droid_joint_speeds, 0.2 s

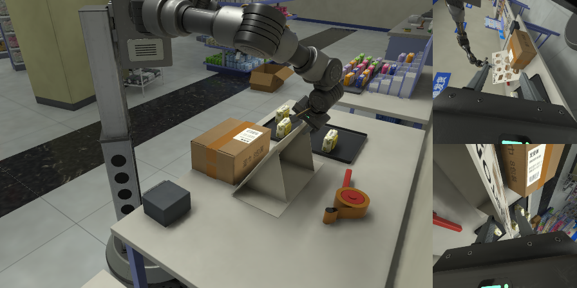R joints 92 57 -123 78 -38 41 -91, 541 -395 1026, 4 62 -78, -55 67 50, 44. L joints 88 43 -117 64 -51 86 -78, 516 284 1134, -37 -89 -26, 10 24 -97, 66. Torso joints 900. Base. Camera 32 -1251 1494, 20 84 -49, 97 -23 0

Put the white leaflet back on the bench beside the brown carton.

[0.11, 0.06, -0.04, 0.02, -0.09, 0.06, -0.05, 0.60, 0.00, 0.01, 0.01, 0.02, -0.01, -0.01, 0.00, 0.40, 0.000, 0.000, 0.000, 0.00]
